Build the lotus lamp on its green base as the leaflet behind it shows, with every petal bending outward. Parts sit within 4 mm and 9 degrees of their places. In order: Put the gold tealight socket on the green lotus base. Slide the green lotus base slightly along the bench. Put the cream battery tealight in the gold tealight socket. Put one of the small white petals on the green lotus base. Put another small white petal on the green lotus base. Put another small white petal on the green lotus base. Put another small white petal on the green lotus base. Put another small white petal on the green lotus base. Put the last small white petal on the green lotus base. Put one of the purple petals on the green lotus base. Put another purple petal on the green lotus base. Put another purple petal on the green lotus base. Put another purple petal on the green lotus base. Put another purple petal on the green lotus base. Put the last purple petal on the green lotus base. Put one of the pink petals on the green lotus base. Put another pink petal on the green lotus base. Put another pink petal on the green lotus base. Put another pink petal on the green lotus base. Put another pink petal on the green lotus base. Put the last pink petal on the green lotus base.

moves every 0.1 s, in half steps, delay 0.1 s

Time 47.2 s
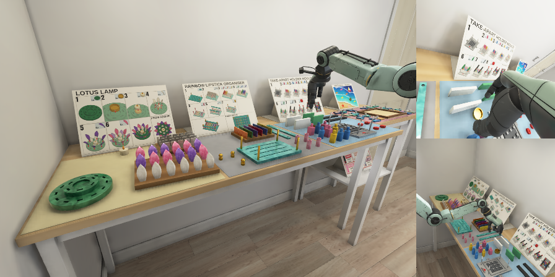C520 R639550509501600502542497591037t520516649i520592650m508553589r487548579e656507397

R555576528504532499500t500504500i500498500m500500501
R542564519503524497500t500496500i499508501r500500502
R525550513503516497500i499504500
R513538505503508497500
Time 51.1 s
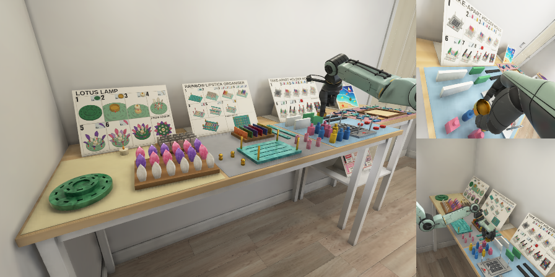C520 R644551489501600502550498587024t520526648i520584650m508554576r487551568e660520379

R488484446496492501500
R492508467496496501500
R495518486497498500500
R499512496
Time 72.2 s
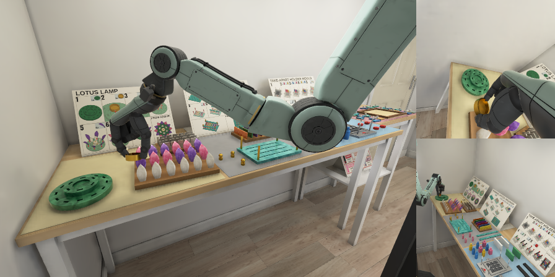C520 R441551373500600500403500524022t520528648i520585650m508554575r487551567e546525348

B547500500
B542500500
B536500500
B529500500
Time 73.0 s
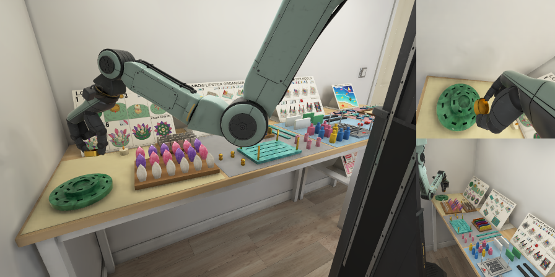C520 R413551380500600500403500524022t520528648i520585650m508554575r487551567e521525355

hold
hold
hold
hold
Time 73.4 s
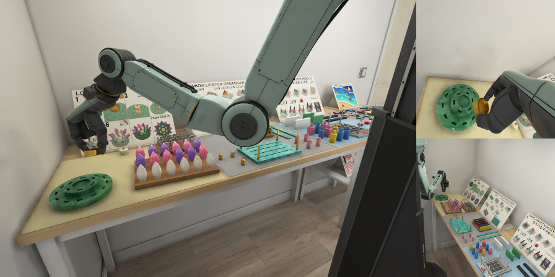C520 R414551379500600500403500524022t520528648i520585650m508554575r487551567e521525354

E487502
E460505
E426508
E395512
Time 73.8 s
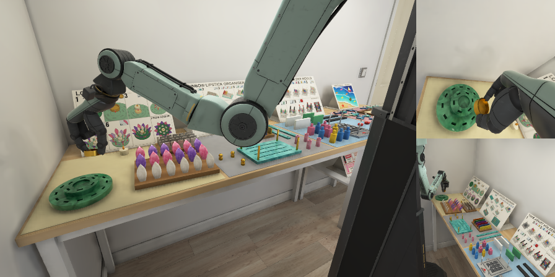C520 R414551379500600500403500524022t520528648i520585650m508554575r487551567e521525354

E377514
E373514
E386513
E413510
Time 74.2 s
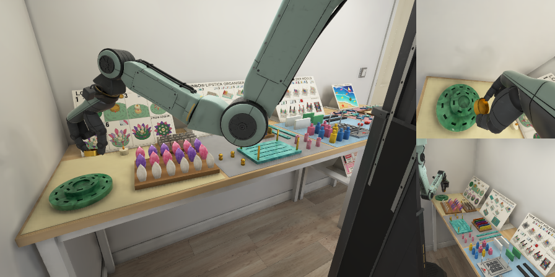C520 R414551379500600500403500524022t520528648i520585650m508554575r487551567e521525354

E449506
hold
hold
hold
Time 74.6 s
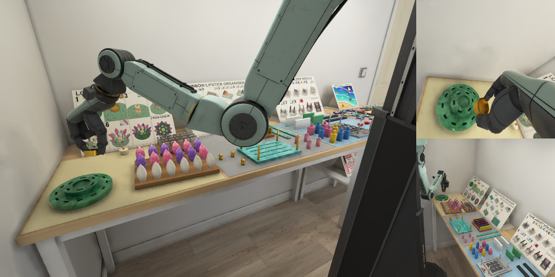C520 R414551379500600500403500524022t520528648i520585650m508554575r487551567e521525354

hold
hold
hold
R487502489502498499500
R473508476507492501500
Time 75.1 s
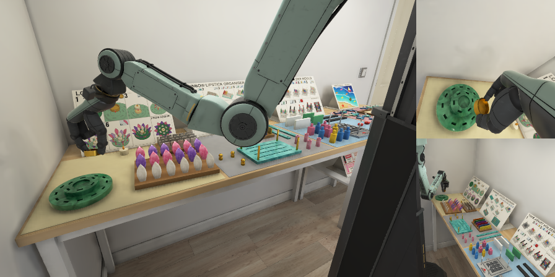C520 R413551378500600501403500523022t520528648i520585650m508554575r487551567e520524354

R466526466519480501500
R464546463530468502500
R471556468531468503500
R483558477525474505500
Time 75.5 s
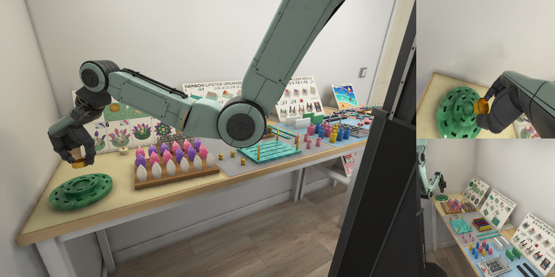C520 R405560372498598519400497504022t520528648i520585650m508554575r487551567e519524351

R492548489514484504500
R498536496505492504500
R500520500501498502500
hold
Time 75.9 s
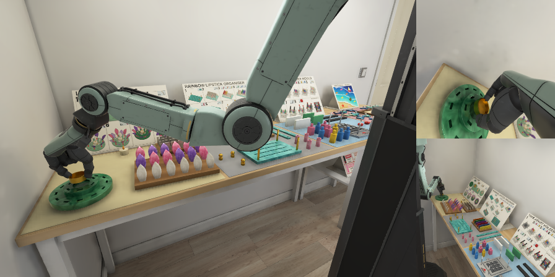C520 R404568371495596526400495496022t520528648i520585650m508554575r487551567e521525349

hold
R502500499
hold
R501504502t501515497i502483496
R501508502
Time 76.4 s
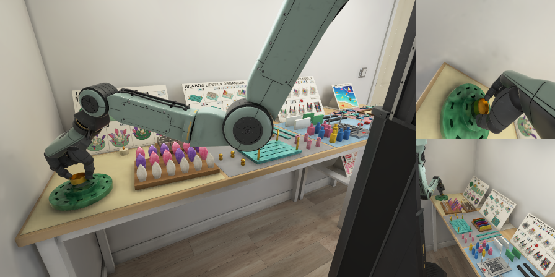C520 R404568371494596526400495496022t520528648i520585650m508554575r487551567e521525349

R503510501498500501500
R503508501
R501508502
R500508500
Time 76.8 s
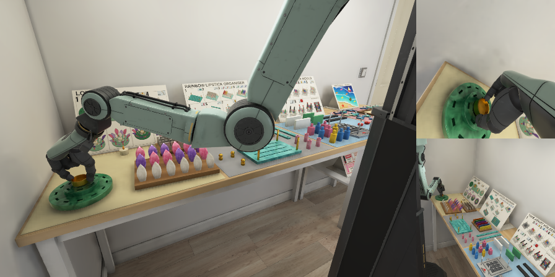C520 R404570371494597525400495496022t519528649i520585650m508554575r487551567e522525350

R500506500
R500504500
hold
hold
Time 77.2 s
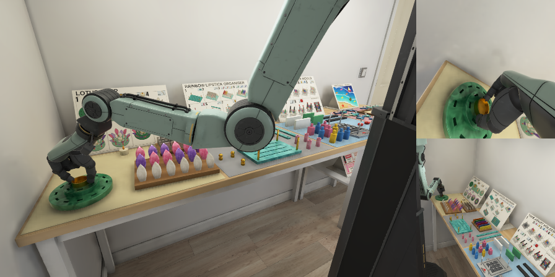C520 R404571371494597525400495496022t519528648i520585650m508554575r487551567e522525349

Rt500508499i501492499
Rt501500500i500499500
Rt500499500i500501500
hold
Rt500498500i500500499
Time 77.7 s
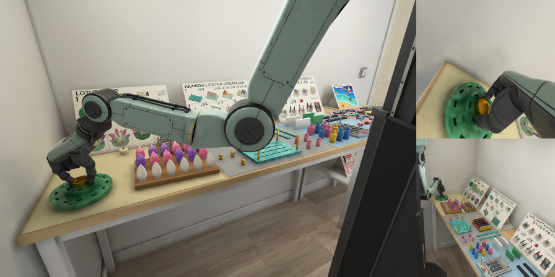C520 R404571371494597525400495496024t519528648i519587650m508554575r487551567e522525349

Rt500497500i500501500
Rt500493500i500504500m500500501r500500501
Rt500490500i500506500m500499506r500498506
Rt500489501i500504500m500499507
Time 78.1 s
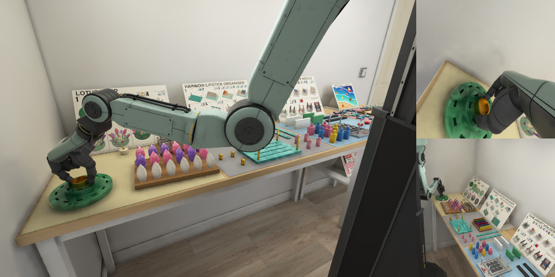C520 R404571371494597525400495496026t519527648i519589650m508554576r487551568e522525349

Rt500488501m500500507r500499506
Rt500488501m500500507r500499507
Rt500487501m500500506r500499506
R504496500t500487501m500499505
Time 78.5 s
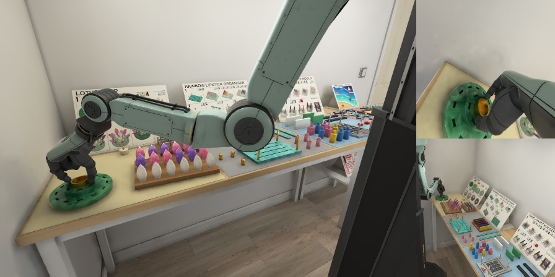C520 R404571371494597525400494496030t520523648i519592650m508553585r487549576e522525349

R505486497t500489501r500500502
R503472494497498499500t500492500
R501460493497496499500t500504500
R501460497490488499500t500502500i500506500
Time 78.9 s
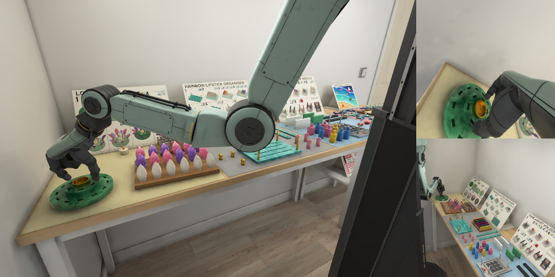C520 R405566370494597524400495495042t520512649i519592650m508552589r487548579e522525350

R497464504479474495500t500498500i500509500m500500501
R495470512473468492500t500492500i500512500
R495490516473468492500t500490500i500511500
R496510514477474492500t500489500i500511500
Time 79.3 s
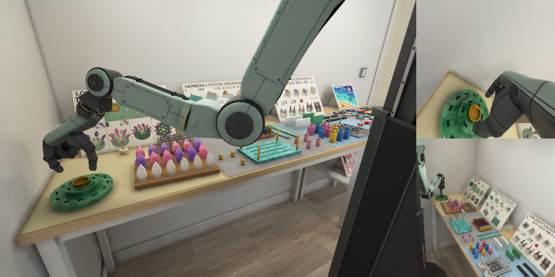C520 R404559370494600508403496476049t520509649i519603650m508552590r487549580e515522356

R497522506487484493500t500489500i500511500
R498522501t500489500i500511500
R501514502t500492500i500508500
R501502502498500501500
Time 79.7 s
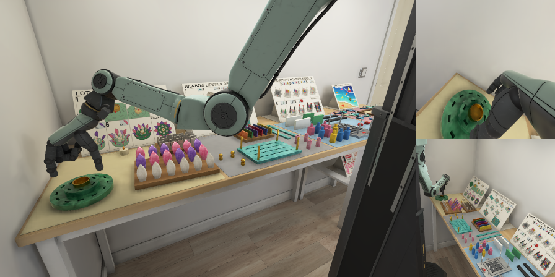C520 R404564371498600500406498467071t519495649i519618650m508552590r487549580e513520359

R500500500
R500500500
R500504500
R500516500
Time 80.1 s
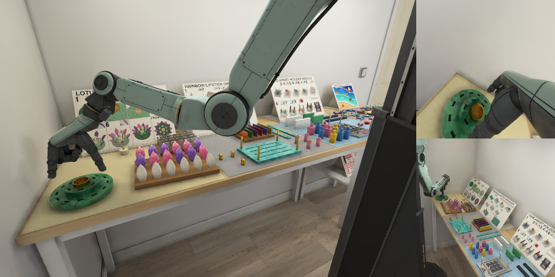C520 R404564371497600499406497467074t519493649i519620650m508552590r487549580e513520359

R501528502
R501532502
R501532502
R501532502
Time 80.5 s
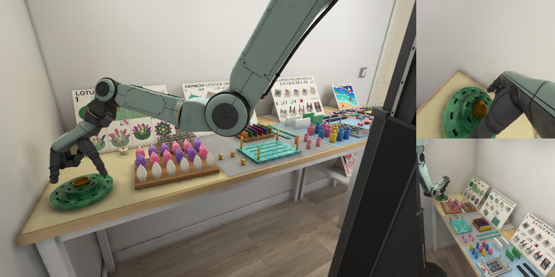C520 R404570372498600499406497467074t519493649i519620650m508552590r487549580e513521359

R501526502
R503512501
hold
R500500500
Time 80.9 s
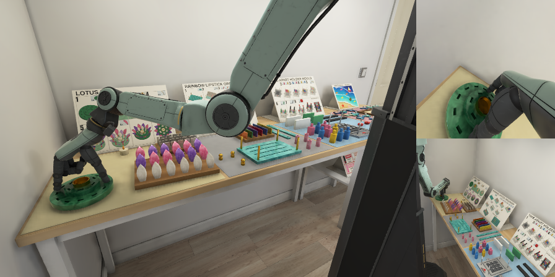C520 R404574372498600499406497467074t519493649i519620650m508552590r487549580e514521359

Rt500501500i500499500
Rt500504500i500497500
Ri500497500
Rt500504500i500496500
